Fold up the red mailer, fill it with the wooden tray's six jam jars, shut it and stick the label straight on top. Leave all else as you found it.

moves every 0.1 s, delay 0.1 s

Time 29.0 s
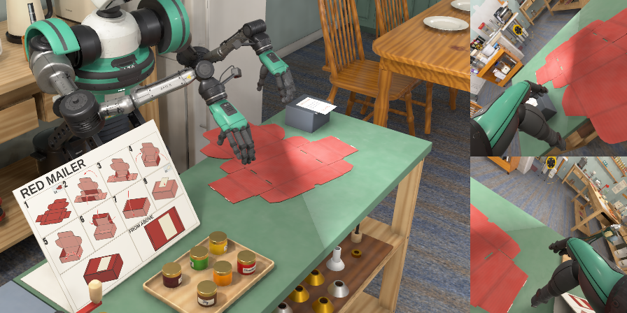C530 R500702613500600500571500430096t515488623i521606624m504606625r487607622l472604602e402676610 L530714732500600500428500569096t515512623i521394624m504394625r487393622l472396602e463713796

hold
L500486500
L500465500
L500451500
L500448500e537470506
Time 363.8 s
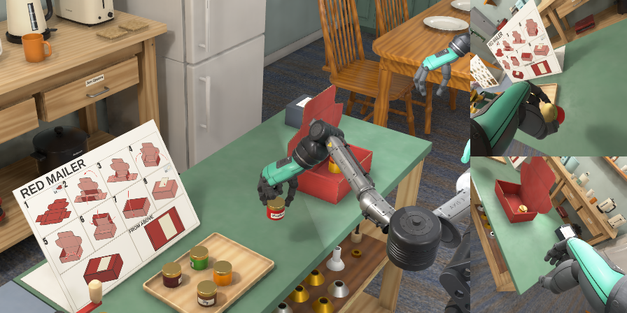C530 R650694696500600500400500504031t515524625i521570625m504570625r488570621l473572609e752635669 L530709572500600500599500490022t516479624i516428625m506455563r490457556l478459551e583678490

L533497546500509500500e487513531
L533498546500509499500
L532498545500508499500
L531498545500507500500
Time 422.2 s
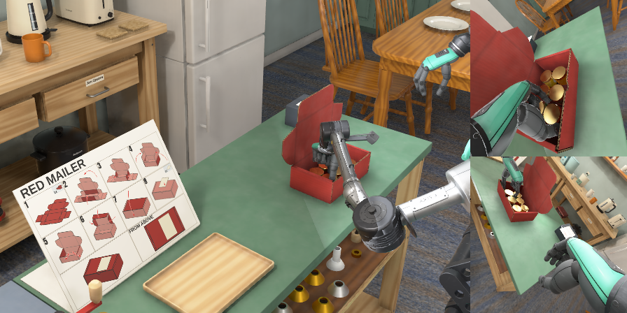C530 R650694696500600500400500504031t515524625i521570625m504570625r488570621l473572609e752635669 L567726628500600500496500400031t516485624i515423625m507455563r490457556l478458551e577693523

L497478507500510500500m500502507r500502506l500501504
L499489504m500501507r500501503l501502506
Lm500500506r500503504
Lt499500500r500502504l500500502
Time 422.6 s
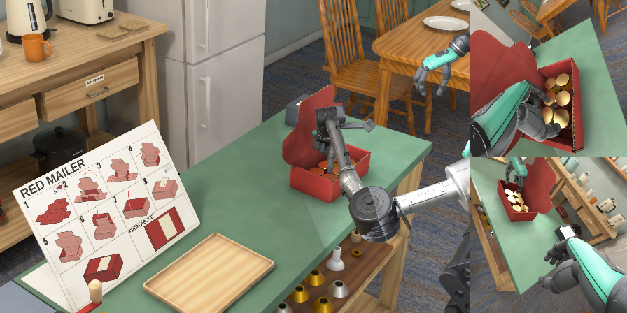C530 R650694696500600500400500504031t515524625i521570625m504570625r488570621l473572609e752635669 L566720630500600500487500401031t516485624i515421626m507457572r490459561l478460557e576691526

Ll500500502
R495500500497502501500t500495500i500505500m500505500r499505500l500505500 L499500501501503500500t500494500i500506500m500500501r500499503
R487501501490505504500t500491500i500509500m500509500r499509500l500509500 L497500502501507501500t500489500i500511500r500499502
R481502502486507506500 L496500503501510502500t500489500i500512500l501501501
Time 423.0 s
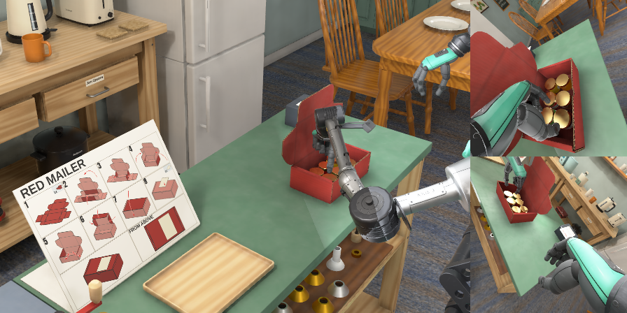C530 R648694696498600493400498508040t515519625i521574625m504575625r487575621l473577609e751637671 L566720630499600501482500402023t515480624i515427626m507457574r490460566l478460559e576691527

R479503502485508506500 L495499504501511502500t500490500i500513500
R478503502485508507500 L496499504501511502500t500491500i501511500
R478503501485508507500 L496499503501511502500t500490500i500507499
R479503501485508507500 L496499503501511503500t500498499i501505498
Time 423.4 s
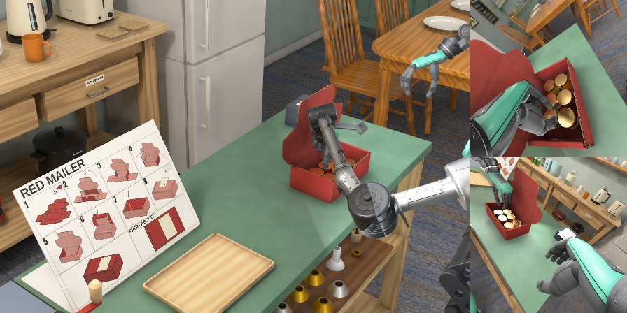C530 R638695696487595472402492520049t515515625i521579625m503579625r487579621l473581609e747644678 L564720632496600502466501406004t515468624i516441626m507457574r490460566l479461560e576690530

R479503501484508507500 L495499503501511503500t501489496i502515495m500500498r500500498l500500498
R479504501485508506500 L496499503501511502500t500498500i500500501m499500500r499500500l500500499
R479504501485508506500 L496499503501510502500t500494499i500503499m500500499r500500499
R479503501485508507500 L496499503501510502500t501492498i501505498m500500497r500500497l501500497
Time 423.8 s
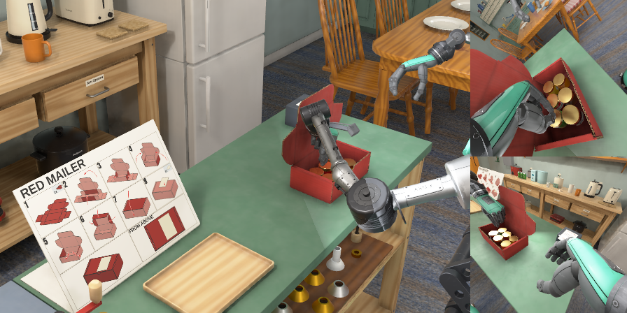C530 R629696695475585453406490533049t515515625i521579625m504579625r487579621l473581609e742651683 L562720633493600504452501412000t516462623i517447624m506457573r490460565l479461559e576689534

R479503501485508507500 L497500503500509502500t500503501i500497501m500500501r500500501l500500501
R479504500485509507500 L497501502500507501500t500502501i500499501m500499500r500499500l500499500
R479505500485509506500 L498502501500505501500t499503502i499495502m500500503r500500502l500500502
R480504500485508506500 L499503501
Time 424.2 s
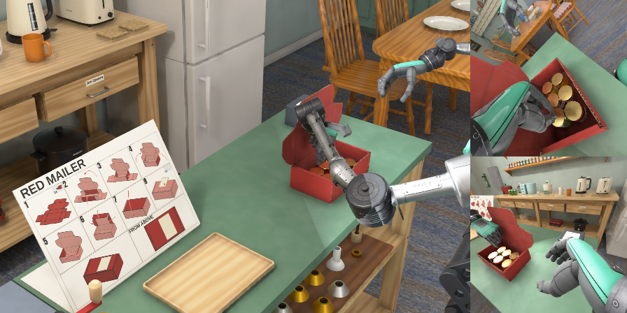C530 R619697695461569439412491547049t515515625i521579625m504579625r487579621l473581609e738657686 L560720634491599506442500418000t515463624i517446625m506456573r490460565l479461559e576689537

R480504500485508507500 L499504501m500500501
R479504500485508507500 L499505500
R479505499485508507500 L500505500
R478505500486508506500 L500506500
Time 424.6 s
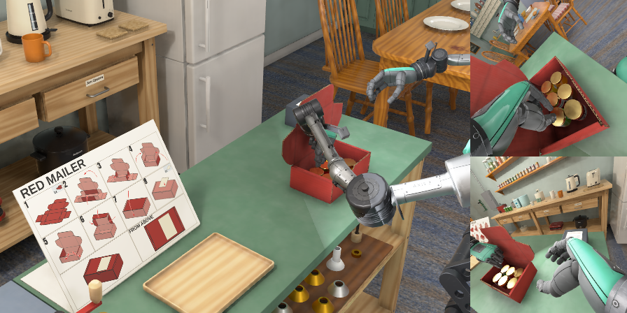C530 R608698694446547430420496559049t515515625i521579625m504579625r487579621l473581609e734664688 L560723635491599506442499418000t515464625i516443626m506456574r490460566l479461559e576689537

R476506501487507505500 L500505500
R473508502490506504500 L499505500
R470510504493505503500 L499505500
R466512506496505502500 L499505500
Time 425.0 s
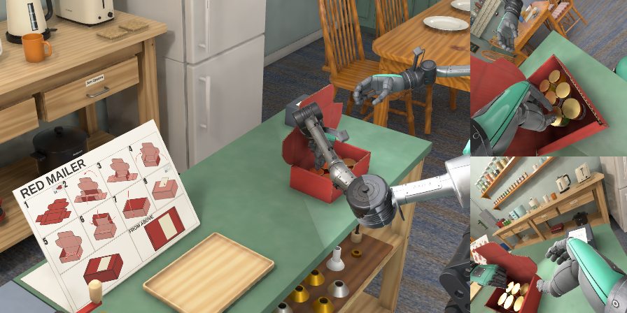C530 R598701695439536429424500565049t515515625i521579625m504579625r487579621l473581609e725674690 L560725635491599505442499418000t515464625i516443626m506456574r490460566l479461559e576690537

R462513507499504501500 L500504501
R460514506500504500500 L500504501
R459514502501505500500
R460513493501504500500
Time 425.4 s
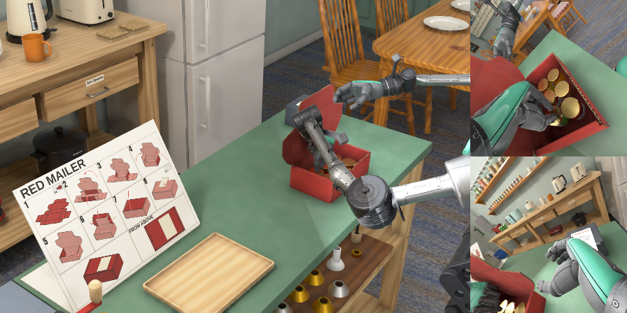C530 R581707698435534432428500569049t515515625i521579625m504579625r487579621l473581609e710683691 L560726635491599505442499418000t515464625i516443626m506456574r490460566l479461559e577691538

R463511482501503500500e468500502 L500500499
R473507481
R488502490501502500500
hold
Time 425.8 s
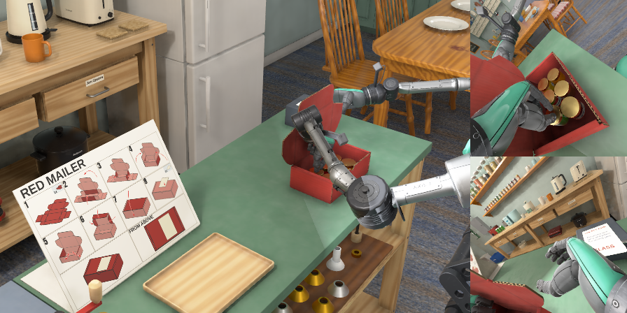C530 R569710691433534434430500571049t515515625i521579625m504579625r487579621l473581609e701683692 L560727635491599506442499418000t515464625i516443626m506456574r490460566l479461559e577691537

hold
hold
L500501500
L500504500
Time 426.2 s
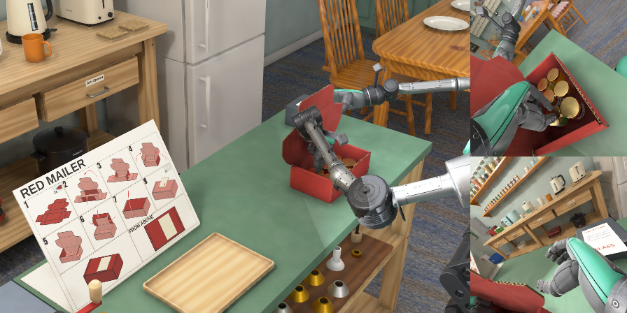C530 R569710692432534435430500572049t515515625i521579625m504579625r487579621l473581609e701683692 L560727635491599506442499418000t515464625i516443626m506456574r490460566l479461559e577691537

L500506500
R500500500 L500508500500501500500i500499500
L500509499
L500511499
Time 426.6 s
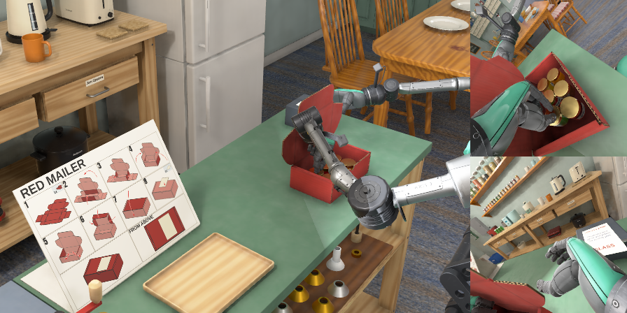C530 R570710691432534435430500572049t515515625i521579625m504579625r487579621l473581609e701683692 L560727635491599506442500419000t515464625i516444625m506456574r490460566l479461559e577691538

Li500498500
hold
Lt501501499
hold
Li499498501
R502500500500499500500 L500512499t501496499i500501500
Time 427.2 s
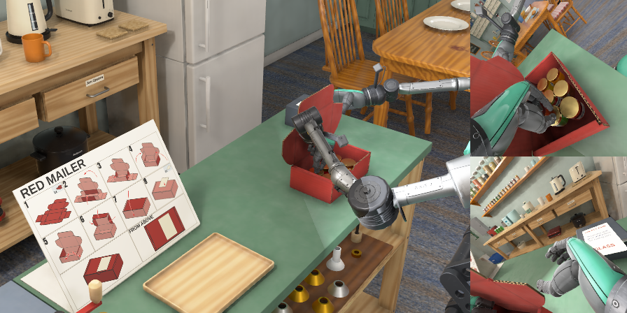C530 R570710691432534435430500572049t515515625i521579625m504579625r487579621l473581609e701683692 L560727635491599507442500419000t515465624i516444625m506456574r490460566l479461559e577691538

R506500497 Lt501489498i501506498m500500498r500499498l500499498
R510501495500498499500 Lt502483495i502512495m500500497r500500497l501500497
R511500495500497499500 Lt502485495i502512495m500500497r500500497l501500497
R509499493500496500500 L499512498t502490496i502509496m500500497r500500497l501499497
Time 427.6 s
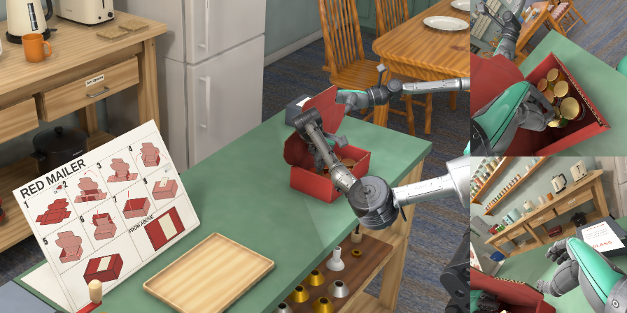C530 R574710689435535432428500569048t515515625i521579625m504579625r487579621l473581609e704683692 L560728635491599507442500419000t515457622i517448623m506456571r490460563l479461556e577691538

R507499490500495500500 Lt502492497i501507497m500500497r500500497l501500498
R506499488499494500500 Lt502493498i501506498m500500497r500500497l500500498
R505499487499493500500t500498499 L499512498m500500497r500500497l500500498
R504499489500494500500 Lm500500497l500500498
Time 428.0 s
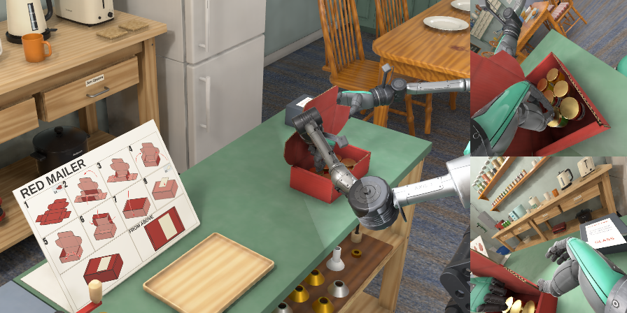C530 R578710684441534427422500563045t514519624i521579625m504579625r487579621l473581609e707684691 L560728635491599507442500419000t515457622i517447623m506456567r490460559l479460554e577691538

Rt500495500 Lt502494498m500500497r500499497l500499498
Lt502495498i501505498m500500497
Rt501493501 Li501504499m500500497l500499499
Lt502496499m500499498r499499499l500499499
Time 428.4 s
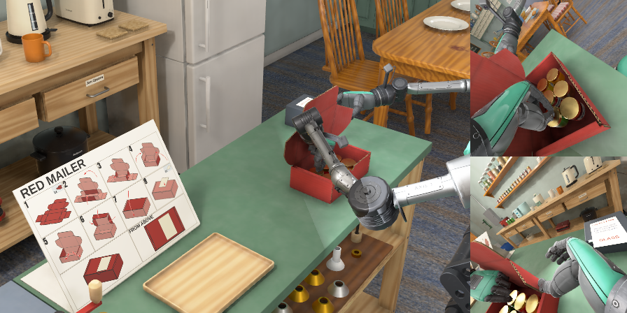C530 R578709683442535426421500562046t514517624i521579625m504579625r487579621l473581609e707684691 L560728635491599507441500419000t515457622i517447623m507456564r490459557l479459552e577691538

Rt501494500 Lt502495499i501505499
Rt501494500 Lt502494498i501506498r500498499l500499499
R498499496499498500500 Lt501494498i500505498
R497496488499495500500 Lt501495499i500504499
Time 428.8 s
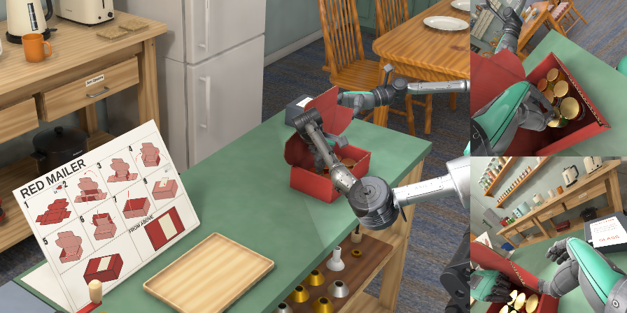C530 R578709683443534425420500561048t514515624i521579625m504579625r487579621l473581609e707685691 L560728635491599507441500419000t515457622i517448623m507455563r490457556l478458551e577691538

R495493481500492500500t501494501 Lt501496499
R493491478500491500500
R491491479500491500500t502496501 Lt501497499i500503499
R489491481500492499500 Lt501498500i500502500
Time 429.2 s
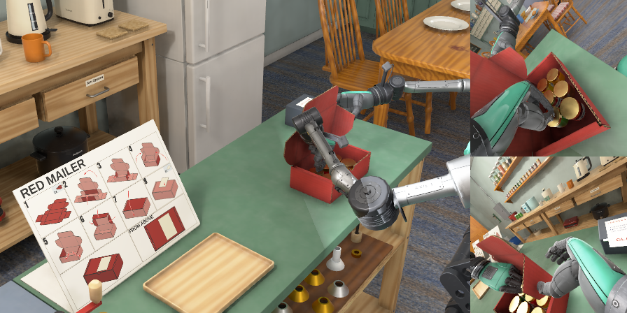C530 R577706674453534419414500550053t514511625i521579625m504579625r487579621l473581609e703685691 L560728635491599507442500419000t514457622i517448623m507455563r490457556l478458551e577691538

R487493484500493499500t503500500 Lt501499500i500501500
R486494486500493500500t503501500 Ll500500501
R488495489500494500500t503503500 Lt501500500i500499500m500501501r499500501
R493497494t503503500 Lt501501501i500499501m500501502r499501502l501501502
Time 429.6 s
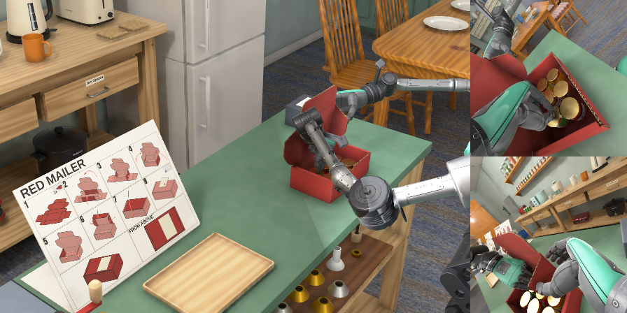C530 R572703667462534414409500541053t515511625i521579625m504579625r487579621l473581609e696686690 L560728635491599507442500419000t514458622i517448623m507455563r490457556l478458551e577691538

Rt502504500 Lm500501503r500501502
R498501501 Lt501499500i500502500m500500502
Rt502503500 Lt501500500i500501500
Rt501503499 Lt501501500i500499500
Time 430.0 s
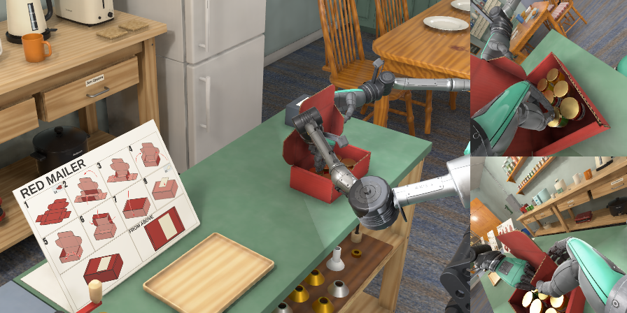C530 R572702667462535414409500540050t516513625i521579625m504579625r487579621l473581609e696686690 L560728635491599507442500419000t514458623i517448624m507456566r490458558l479459553e577691538

Lt501502501i499498501m500500501r500500501l500500501
Rt501503500 Lt501503501i499497501m500500502r500501502l500501502
R499501501t500501500i500498500m500499500r501498500l499499500 Lt501502501i500498501
R509500510500502500500t499500500i500493500m500493500r501493500l499493500e512495503 Lt501505501i499495501m500500502r500500502
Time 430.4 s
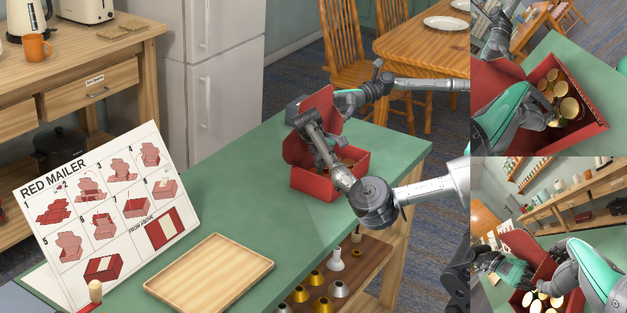C530 R572702667462534414409500541048t516515624i521578625m504578625r488578621l473580609e696686690 L560728635491599507442500419000t514458623i517448623m507456568r490459560l478460555e577691538

R521499521500505500500i500488500m500488500r500488500l500488500e526491504 Lt501514502i499486502m500501503r500500502l501501503
R529498527500507500500t499500500i500488500m500488500r500488500l500488500e534490503 Lt501522502i498479502m500501504l500501504
R530497527500507500500i500501500m500488500r500489500l500488500e534490501 Lt501524502i498477502m500500505r500500502
R525498516504501498500t500505500i500498499m501500500r500495500l500495500 L501504496499499500500t501524502i498478502m500500502r500500502l500500502
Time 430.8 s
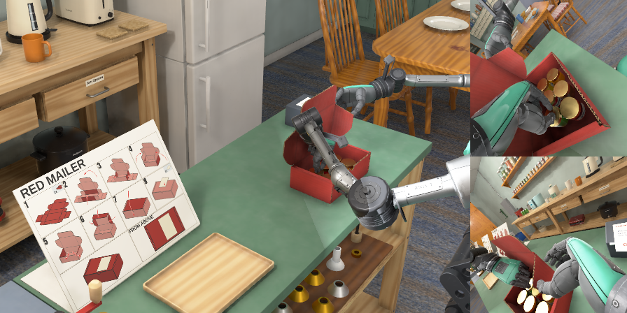C530 R583701677454535418413500549037t515514624i521567626m504565625r488565621l472567609e709682692 L560728635491599507442500419008t514468622i516433624m507457572r490459562l478461558e577691538

R518498502510494496500t501519498i500492498m501499499r500497500l500497500 L503494494500498501500t502521502i499487501m499500502l501500502
R513497493514490495500t500504500i500495500m500496500r500497500l500497500 L507482491502496502500t502515501i500497501r500500502
R514497491516489495500t500504501i500498501m500496501r500496500 L513471487503494503500t500501500i500502500m500500501
R516496491516489496500t500504501i500498501m500496500 L517471483502492503500t499494500i500504500r500500502
